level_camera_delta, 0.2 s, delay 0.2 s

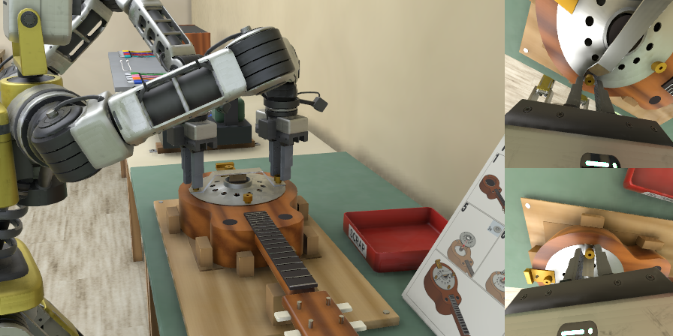R 57 387 1155, 0 100 0, 57 0 -82, 23. L -115 387 1108, 0 100 0, 57 0 -82, 23. Base. Camera 485, 0 31 95, 100 0 0

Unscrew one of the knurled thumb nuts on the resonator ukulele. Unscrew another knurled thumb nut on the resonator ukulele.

R502500495500596500500 L499500505500596500500 B500500500
